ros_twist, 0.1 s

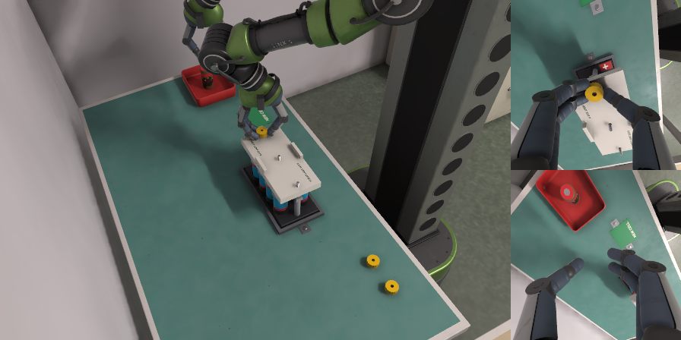R 368 -287 900, 0 0 -100, -85 53 0, 34, tips 0 -26 145, 12 25 147, -12 25 147. L 344 -49 832, 0 -1 -100, -90 43 0, 17, tips 0 17 145, 12 -17 146, -12 -16 146. Base. Camera 635 618 1557, -24 -60 -76, -90 43 -6

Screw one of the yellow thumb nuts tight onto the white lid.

right_twist: {linear: {x: 0.000, y: 0.000, z: 0.000}, angular: {x: 0.00, y: 0.00, z: 0.00}}
right_gripper: {position: 0.034}
right_thumb: {thumb_x: 0.000, thumb_y: 0.000, thumb_z: 0.000}
right_index: {index_x: 0.000, index_y: 0.000, index_z: 0.000}
right_middle: {middle_x: 0.000, middle_y: 0.000, middle_z: 0.000}
left_twist: {linear: {x: -0.001, y: -0.006, z: 0.000}, angular: {x: 0.01, y: 0.02, z: -2.13}}
left_gripper: {position: 0.002}
left_thumb: {thumb_x: 0.000, thumb_y: 0.000, thumb_z: 0.000}
left_index: {index_x: 0.000, index_y: 0.000, index_z: 0.000}
left_middle: {middle_x: 0.000, middle_y: 0.000, middle_z: 0.000}
cmd_vel: {linear: {x: 0.000, y: 0.000}, angular: {z: 0.00}}
